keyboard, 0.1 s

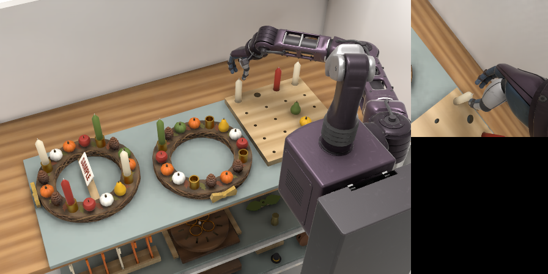R 94 1062 1300, 0 100 0, -63 0 78, 32, tips 13 17 104, 20 62 105, 6 61 105, -9 34 55, -18 33 50. Base. Camera 2074, -1 72 69, 100 1 0

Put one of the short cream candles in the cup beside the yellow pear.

> f13
